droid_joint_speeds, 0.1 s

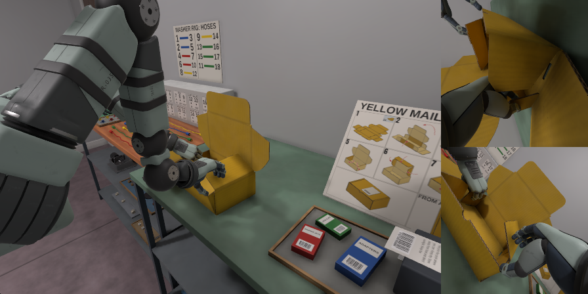R joints 138 -10 20 142 21 66 17, 443 -93 950, 42 10 -90, 87 22 43, 51, tips 7 8 103, 17 73 105, 4 71 105, -10 71 102. L joints 113 35 30 110 -12 19 -126, 556 121 893, 68 7 -73, -16 98 -6, 0, tips 4 -35 103, 15 -41 103, 5 -38 53, -8 -36 47. Torso joints 727. Base. Camera 110 -563 1317, 57 71 -41, 76 -65 -6

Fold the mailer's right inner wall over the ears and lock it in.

[-0.05, 0.00, -0.40, -0.19, -1.15, -0.18, -1.04, 0.37, 0.000, 0.000, 0.000, 0.000, 0.000, 0.000, 0.000, 0.000, 0.000, 0.000, 0.000, 0.000, -0.03, -0.01, 0.00, -0.03, -0.02, -0.01, 0.00, 0.99, 0.000, 0.000, 0.000, 0.000, 0.000, 0.000, 0.000, 0.000, 0.000, 0.000, 0.000, 0.000, 0.001, 0.000, 0.000, 0.00]
